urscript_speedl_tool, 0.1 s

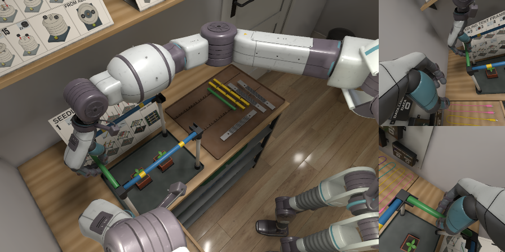R -292 695 334, 17 97 15, -72 22 -66, 9, tips 22 44 153, 33 73 154, 9 73 154. L -159 566 113, 0 100 0, 92 0 -39, 36, tips 21 -30 154, 34 -86 155, 9 -86 154. Base. Camera 1003, -1 82 57, 100 1 0

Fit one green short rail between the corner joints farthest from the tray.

speedl(in_tool([-0.001, 0.005, 0.022, 0.00, 0.00, 0.00]), a=5) # right
rq_move(255) # right
set_thumb([0.000, 0.000, 0.000]) # right
set_index([0.000, 0.000, 0.000]) # right
set_middle([0.000, 0.000, 0.000]) # right
speedl(in_tool([0.000, 0.000, 0.000, 0.00, 0.00, 0.00]), a=5) # left
rq_move(178) # left
set_thumb([0.000, 0.000, 0.000]) # left
set_index([0.000, 0.000, 0.000]) # left
set_middle([0.000, 0.000, 0.000]) # left
set_base([0.000, 0.000, 0.00])
